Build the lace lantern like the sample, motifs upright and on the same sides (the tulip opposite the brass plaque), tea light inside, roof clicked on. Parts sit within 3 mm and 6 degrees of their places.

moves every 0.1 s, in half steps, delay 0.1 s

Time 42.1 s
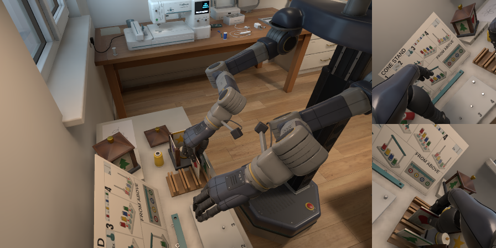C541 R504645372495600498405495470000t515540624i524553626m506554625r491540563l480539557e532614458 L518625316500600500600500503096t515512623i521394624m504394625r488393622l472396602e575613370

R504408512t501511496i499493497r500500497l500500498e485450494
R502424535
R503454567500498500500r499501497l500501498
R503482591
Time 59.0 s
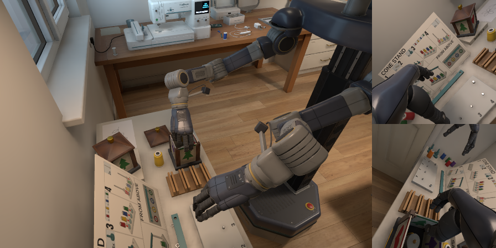C541 R497647390502600494509494401035t515522624i524572625m506572625r490540566l479539560e532621479 L518624316500600500600500503096t515512623i521394624m504394625r488393622l472396602e575613370

R479468528500538500500e495490530
R474486535501538498500
R468496541503538499500
R464498546502536501500
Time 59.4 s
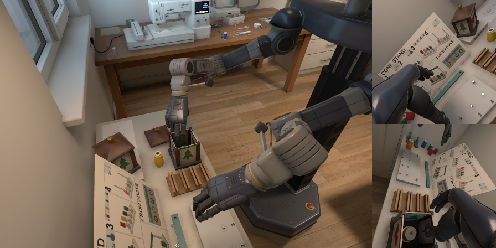C541 R493640395501600495483495402036t515522624i524572625m506572625r490540566l479539560e532619485 L518625316500600500600500503096t515512623i521394624m504394625r488393622l472396602e575614370

R462500550502536501500
R462498550503538499500
R460498549503538499500
R460498549502536501500
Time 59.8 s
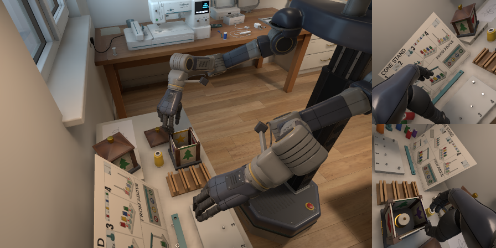C541 R483640406500600496452497412036t515522624i524572625m506572625r490540566l479539560e533620491 L518624316500600500600500503096t515512623i521394624m504394625r488393622l472396602e575613370

R460500549502536501500e501492520
R462498550503538499500
R462498550503538499500
R463500548504536501500
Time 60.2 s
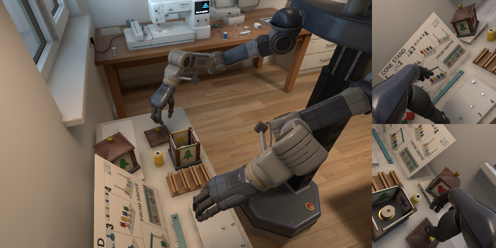C541 R474640418500600498429498429036t515522624i524572625m506572625r490540566l479539560e534619496 L518624316500600500600500503096t515512623i521394624m504394625r488393622l472396602e575613370

R465502543504536501500
R470506536502536501500
R476524531502528501500
R481544529502516501500
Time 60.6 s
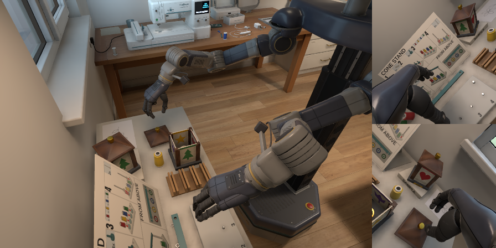C541 R466640427500600499412499452036t515522624i524572625m506572625r490540566l479539560e534619498 L518624316500600500600500503096t515512623i521394624m504394625r488393622l472396602e575613370

R489564517500506500500e513524505
R498576506500502500500e516528502
R501566503
R503546499
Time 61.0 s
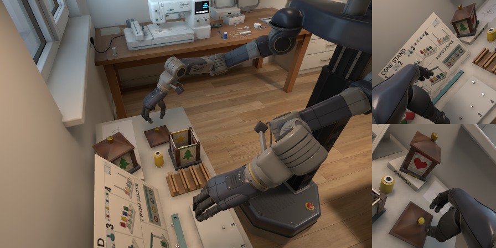C541 R463654431500600500409500459036t515522624i524572625m506572625r490540566l479539560e537624499 L518624316500600500600500503096t515512623i521394624m504394625r488393622l472396602e575613370

R503524499
hold
hold
hold
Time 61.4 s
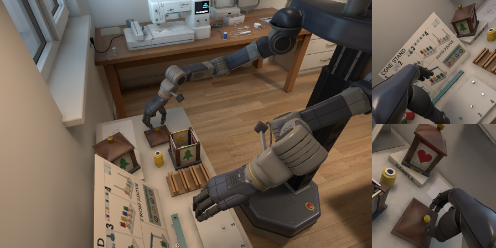C541 R463661431500600500409500459036t515522624i524572625m506572625r490540566l479539560e539627498 L518624316500600500600500503096t515512623i521394624m504394625r488393622l472396602e575613370

hold
hold
hold
R503496499
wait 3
R502518501
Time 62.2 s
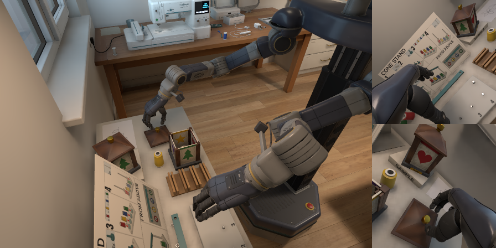C541 R463660431500600500409500459036t515522624i524572625m506572625r490540566l479539560e539627498 L518624316500600500600500503096t515512623i521394624m504394625r488393622l472396602e575613370

R503536499
R503538499
R502530501
R502518501
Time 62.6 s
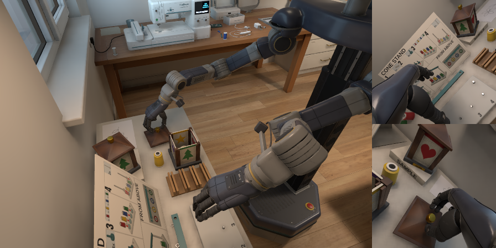C541 R463667431500600500409500459036t515522624i524572625m506572625r490540566l479539560e540630498 L518624316500600500600500503096t515512623i521394624m504394625r488393622l472396602e575613370

hold
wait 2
Rt500505500i500495500m500496500
hold
Rm500496500
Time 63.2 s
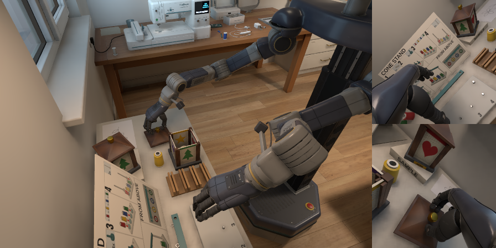C541 R463669431500600500409500459034t515522624i524572625m506571625r490540566l479539560e541631497 L518624316500600500600500503096t515512623i521394624m504394625r488393622l472396602e575613370

Rt500504500i500495500m500496500
Rt500503500i500495500m500496500
Rt500503500i500495500m500496500
Rt500504500i500495500m500496500
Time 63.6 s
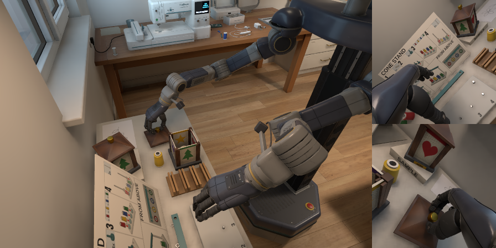C541 R463669431500600500409500459023t515528624i524565625m506566625r490540566l479539560e541631497 L518624316500600500600500503096t515512623i521394624m504394625r488393622l472396602e575613370

Rt500499500i500495500m500496500
Ri500495500m500496500
Ri500500499m500496500
Ri500501500m500496500
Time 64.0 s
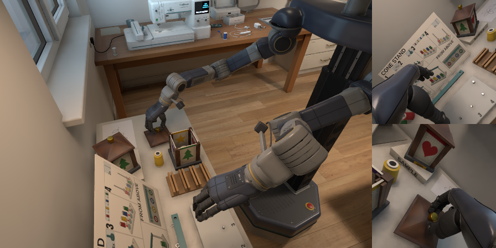C541 R463669431500600500409500459018t515528624i524560626m506562625r490540566l479539560e541631497 L518624316500600500600500503096t515512623i521394624m504394625r488393622l472396602e575613370

Rt500501500i500499500m501500500
Rt501506499i500496500m500499499r500500499l500500499
Rt501510498i499494499m500498499r500500497l500500497
R504490500t500506499i499497499m500498499
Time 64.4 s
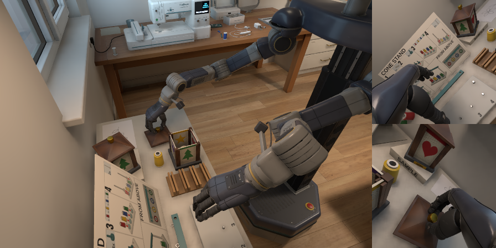C541 R463669431500600500409500459018t515527624i524559626m506560625r490540566l479539560e541631497 L518624316500600500600500503096t515512623i521394624m504394625r488393622l472396602e575613370

R503472499t500506499i499497499r500500497l501500497
R500452500t501507498i499496498m500497498r500500497l501501497
R502442501t501508498r500500497e482472504
R503430499t501509498m500496499r500500497l500500498e478466502
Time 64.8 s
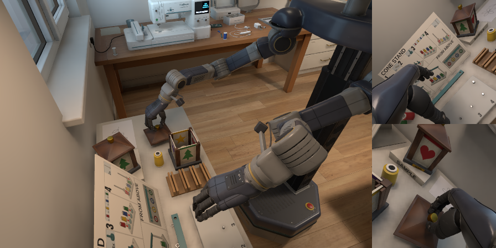C541 R463664431500600500409500459016t515529624i524559625m506560625r490540562l479539556e540629498 L518624316500600500600500503096t515512623i521394624m504394625r488393622l472396602e575613370

R503416499t501510498i499495499m500496499r500500497l500500498e475460499
R503406499t501511497m500495498l500500498
R502402501i499494498r500501498l500501498
R512412490500502500500r500501498
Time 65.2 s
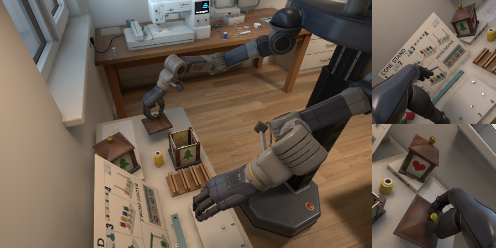C541 R463649431500600500409500459015t515529624i524559625m506560625r490540559l479539553e535621498 L518624316500600500600500503096t515512623i521394624m504394625r488393622l472396602e575613370

R532432471500506500500l500501499
R548456456500506500500e485478477
R556480446500504500500r499501499l500501499e490490475
R561498439500504500500e494500470
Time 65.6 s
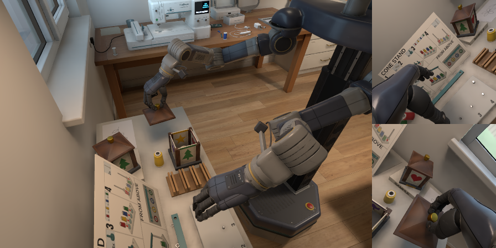C541 R468631425500600500408500462015t515529624i524558625m507560625r491541557l479541552e531614496 L518624316500600500600500503096t515512623i521394624m504394625r488393622l472396602e575613370

R563504438501504498500
R563502440500504500500r500502499
R563502440500504500500
R559504443500504500500
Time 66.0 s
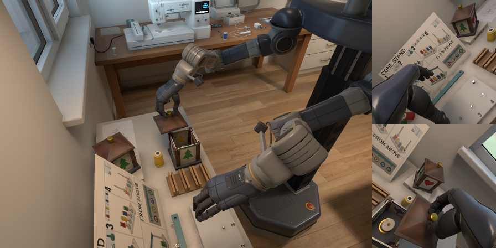C541 R482632412500600500407500464015t515529624i524558625m507560625r490542556l478541551e530615488 L518624316500600500600500503096t515512623i521394624m504394625r488393622l472396602e575613370

R553506449500504500500
R540512466
R523524483e502506490
R508524495
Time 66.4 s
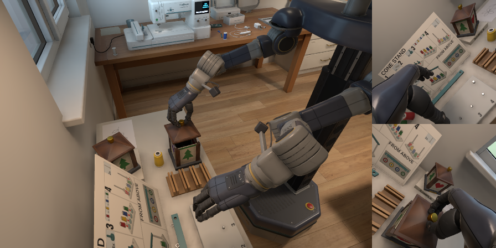C541 R493634401500600500406500467015t515529624i524558625m507560625r490543556l478541551e530616480 L518625316500600500600500503096t515512623i521394624m504394625r488393622l472396602e575613370

hold
R502500501500500500500
hold
hold
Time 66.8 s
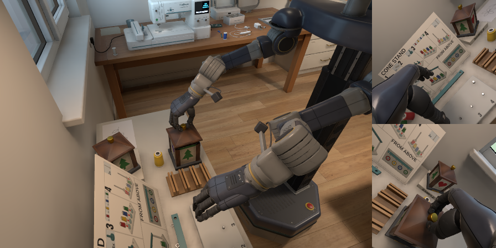C541 R494637400500600500406500467015t515529624i524558625m507560625r490543556l478541551e530617480 L518624316500600500600500503096t515512623i521394624m504394625r488393622l472396602e575613370

R502508501502502501500
R503518499502504501500
R504524500501502503500
R504526501
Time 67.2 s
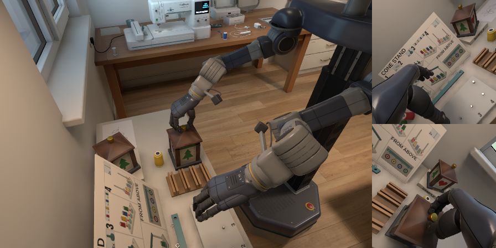C541 R494639400500600501405500468015t515529624i524558625m507560625r490543556l478541551e531618480 L518624316500600500600500503096t515512623i521394624m504394625r488393622l472396602e575614370

R504528501500500500500
R504538501i500497499m499495498
R504550501i499496499m499496499
R506558502
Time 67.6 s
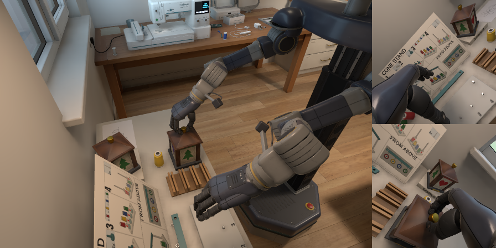C541 R493641400497600500405497469014t515529624i523557624m506559624r490543556l478541551e532621481 L519624316500600500600500503096t515512623i521394624m504394625r488393622l472396602e575613370

R506560502
hold
hold
R505560504
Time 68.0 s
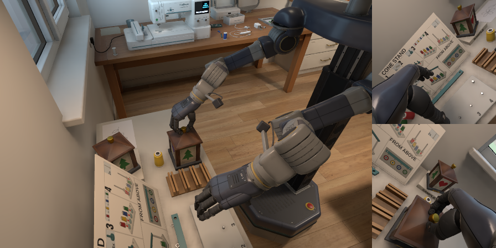C541 R493642399496600498405495469014t514528624i523556623m506558624r490543556l478541551e533621481 L519624316500600500600500503096t515512623i521394624m504394625r488393622l472396602e575613370

R505558504
R505540504
R507520505e498494495
R508502503e495488496
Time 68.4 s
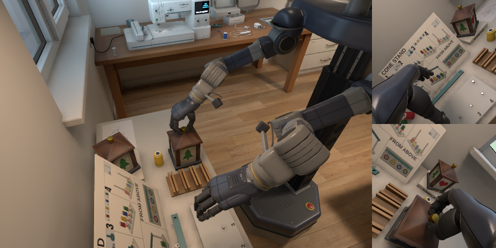C541 R493642399497600499405497469014t515528624i523555623m505557624r490543556l478541551e532621480 L519624316500600500600500503096t515512623i521394624m504394625r488393622l472396602e575614370

R507490505e493486495
R507488505
R506490502
Ri499494499m500495498
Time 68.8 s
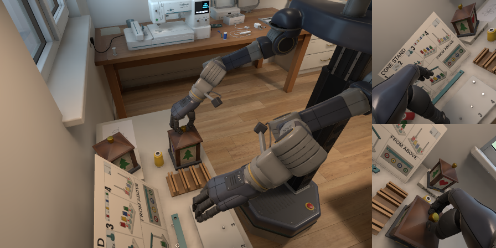C541 R494640400499600501405499469013t515530624i523557625m506559625r490543556l478541551e531619480 L518625316500600500600500503096t515512623i521394624m504394625r488393622l472396602e575614370

hold
hold
hold
R501500503
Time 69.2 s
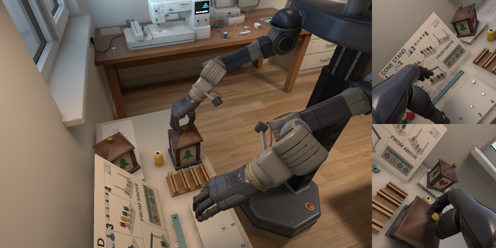C541 R494640400499600501405499469013t515530624i523556625m506559625r490543556l478541551e531619480 L518624316500600500600500503096t515512623i521394624m504394625r488393622l472396602e575613370

hold
hold
hold
R502496501497500508500
R504494500494500515500
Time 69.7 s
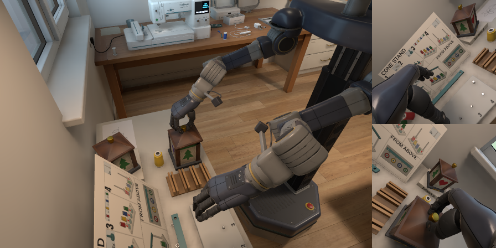C541 R494640400499600501405499469013t515530624i523556625m506559625r490543556l478541551e531619480 L518624316500600500600500503096t515512623i521394624m504394625r488393622l472396602e575613370

R504500501495500513500
R502508501497500508500
R502518501
R502524501
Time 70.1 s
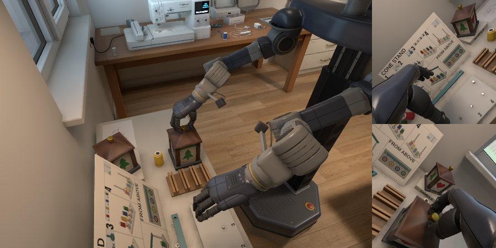C541 R494641400490600498405490469013t515530624i523556625m506559625r490543556l478541551e532621482 L518624316500600500600500503096t515512623i521394624m504394625r488393622l472396602e575613370

R502528501
R504540501t500509498i499494497
R502552501t501511498i500495498m500495498
R500564500
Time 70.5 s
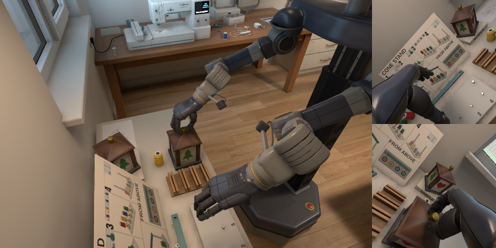C541 R494642400489599497406488469013t515530623i523557625m506560625r490543556l478541551e533623483 L519624316500600500600500503096t515512623i521394624m504394625r488393622l472396602e575613370

R499566502
hold
R492506497501500498500t501506500i499496499m500495499
Rt501505500m500496499r500499501l500500501
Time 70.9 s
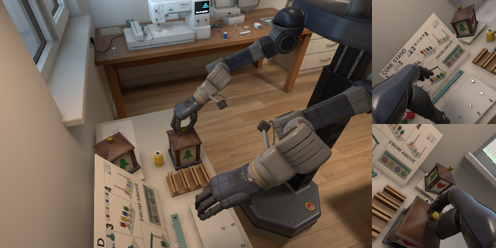C541 R494642400488599496406488469013t515531623i524558625m506561625r490543556l478541551e534624483 L519624316500600500600500503096t515512623i521394624m504394625r488393622l472396602e575613370

Rt501507499r500499502l500500502
Rt502511497i500498499m500497498 L506494502
Rt502512497i500498499l501500501
R499506502t502513497i499495499m500494498r500500499l501500499
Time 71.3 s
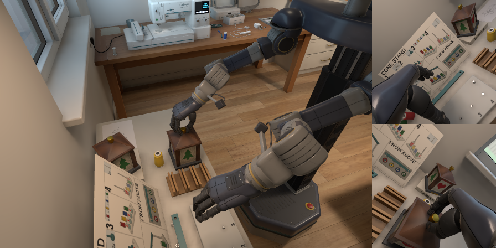C541 R493642399490599496406489469014t514528625i523555625m506559625r490542558l478541552e533623482 L518624316500600500600500503096t515512623i521394624m504394625r488393622l472396602e575614370

Rr500501498
R501502503
Ri499496498
R501500503
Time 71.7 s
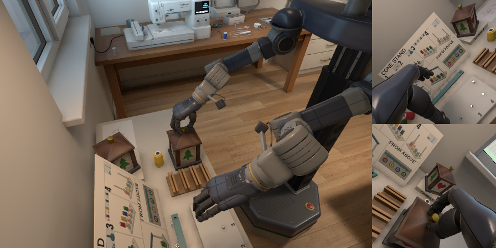C541 R493642399490599496406489469013t514529624i523555625m506559625r490543556l479541551e533623483 L518624316500600500600500503096t515512623i521394624m504394625r488393622l472396602e575614370

hold
hold
R501494503
R501490503
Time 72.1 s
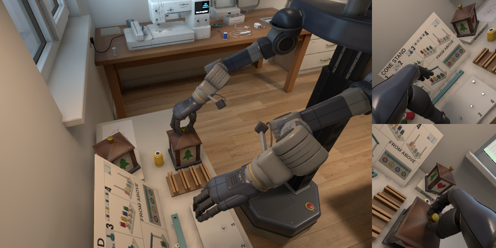C541 R493642399490599496406489469013t514529624i523555625m506559625r490543556l479541551e534623483 L518624316500600500600500503096t515512623i521394624m504394625r488393622l472396602e575614370

R502488501
hold
Rt501512497i499495498m500493497
hold
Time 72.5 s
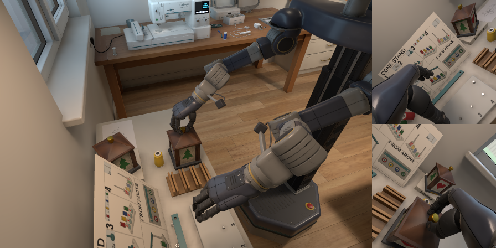C541 R493641400490599496406489469013t515529625i523555625m506559626r490543556l479541551e533623482 L518625316500600500600500503096t515512623i521394624m504394625r488393622l472396602e575614370

hold
hold
hold
R502496501t500507498i500497499m500496498
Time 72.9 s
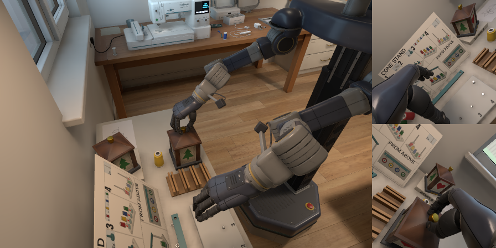C541 R493641400489599496406489469013t515529625i523555625m506559626r490543556l479541551e533623483 L518624316500600500600500503096t515512623i521394624m504394625r488393622l472396602e575614370

Rt500501500i500499500m500499500
Rt500499500i500502500m500501500
Rt500498500i500503500m500503500
Rt499498499i500504500m500505500
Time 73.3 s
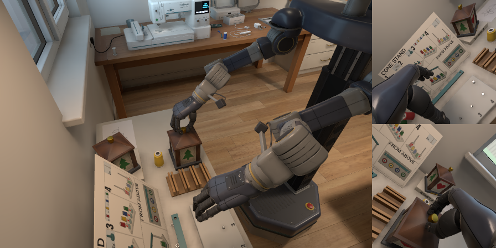C541 R493641399489599496406488469017t515526625i524556625m506559626r490543556l479541551e533623482 L518624316500600500600500503096t515512623i521394624m504394625r488393622l472396602e575614370

R501502503500500500500t500496499i500510500m500509500r500499502l500499502
Rt500492499i500514500m500511500r500497503
Rr500497504l500498505
Rt500498500r500499505
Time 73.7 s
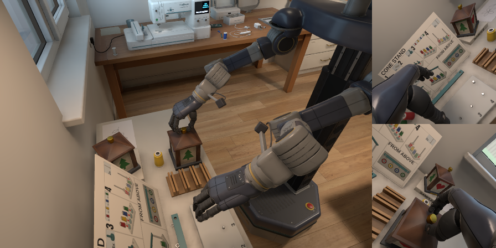C541 R493641400489599496406488469030t515522624i524565625m506568626r490542558l478541553e533623483 L518625316500600500600500503096t515512623i521394624m504394625r488393622l472396602e575614370

Rt500502500r500500505
R502486501t500503500r500499503l500500502
R502462501r500500502
R507440505t500501500r500500502l501500502e483466494
